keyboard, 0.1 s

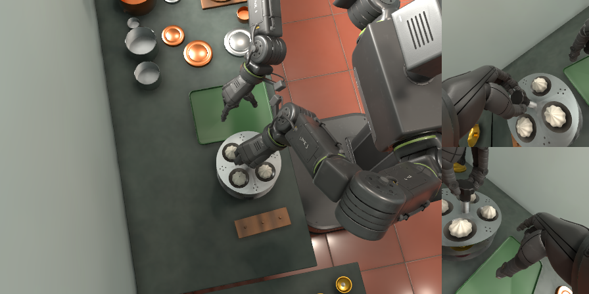R 47 1251 454, 11 97 -24, -90 0 -43, 56, tips 12 -7 104, 12 86 105, 6 36 62, -9 34 55, -18 33 50. L 71 1214 326, 1 100 0, 91 -1 41, 24, tips 12 -20 104, 19 -57 105, 4 -57 105, -9 -36 47, -18 -35 43. Base. Camera 1402, 0 96 27, 100 0 0

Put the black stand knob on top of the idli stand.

L> d1 e12 x15
